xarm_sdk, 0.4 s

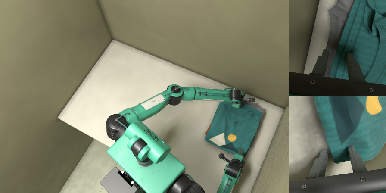R 504 -291 36, 68 13 -73, 69 23 68, 42. L 792 -92 64, 41 -15 -90, -88 -33 -34, 36. Base. Camera -39 -313 1792, 23 39 -89, 69 -71 -13
right.set_servo_cartesian([504.5, -290.7, 35.8, 136.7, 4.0, 104.7])
right.set_gripper_position(324)
left.set_servo_cartesian([792.2, -91.6, 63.8, -159.1, -15.2, -75.4])
left.set_gripper_position(278)
base.move(0.0, 0.0, 0.0)

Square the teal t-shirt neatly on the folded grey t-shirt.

right.set_servo_cartesian([507.4, -290.3, 33.9, 136.7, 4.0, 104.7])
right.set_gripper_position(185)
left.set_servo_cartesian([792.8, -91.8, 58.2, -158.9, -15.2, -75.4])
left.set_gripper_position(280)
base.move(0.1, 0.1, 0.0)
